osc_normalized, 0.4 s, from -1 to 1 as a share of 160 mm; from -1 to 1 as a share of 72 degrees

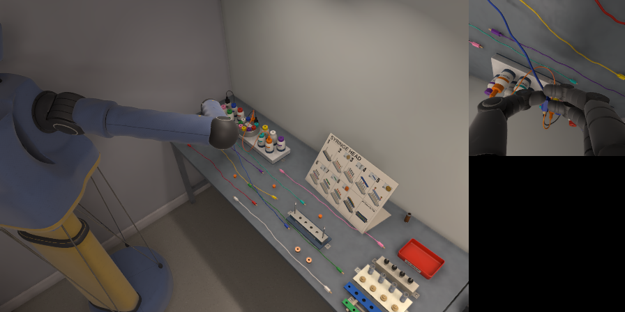R 629 -656 172, 45 -30 -84, 32 93 -17, 0, tips 0 -13 160, 15 3 158, -15 12 161. Base. Camera -709 -1126 1402, 67 24 -70, 23 -97 -10

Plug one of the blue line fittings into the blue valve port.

[0.257, -0.012, 0.136, 0.083, -0.204, -0.223, 0.99, 0.000, 0.006, -0.006, 0.000, -0.014, -0.008, 0.000, -0.013, -0.011, 0.000, 0.000, 0.000]
